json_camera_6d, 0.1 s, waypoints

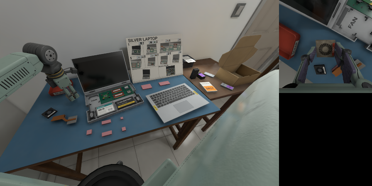R -388 5 558, -11 61 79, 78 54 -31, 52. Base. Head -38 44. Camera 462, 0 -72 -69
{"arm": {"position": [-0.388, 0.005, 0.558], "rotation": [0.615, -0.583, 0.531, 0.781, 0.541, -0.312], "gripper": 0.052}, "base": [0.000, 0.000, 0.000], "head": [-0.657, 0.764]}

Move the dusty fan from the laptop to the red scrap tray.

{"arm": {"position": [-0.418, -0.002, 0.565], "rotation": [0.482, -0.666, 0.570, 0.863, 0.471, -0.179], "gripper": 0.048}, "base": [0.000, 0.000, 0.000], "head": [-0.657, 0.764]}
